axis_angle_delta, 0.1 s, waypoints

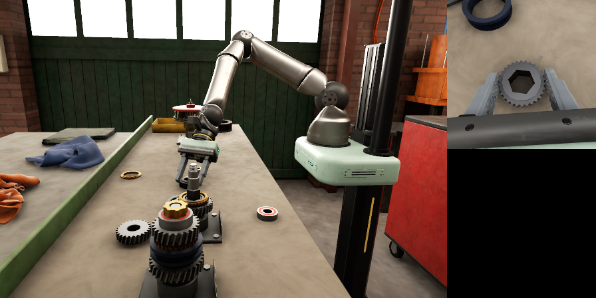R 542 243 21, 30 65 -70, 91 -42 0, 54. Base. Camera 519 1034 328, -9 -96 -27, -100 9 2

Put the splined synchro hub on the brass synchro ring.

position: -0.1 0.7 2.2; rotation: 0.63 -0.21 0.75 0.5; gripper: 4.4
base: 0.0 -0.1 0.0
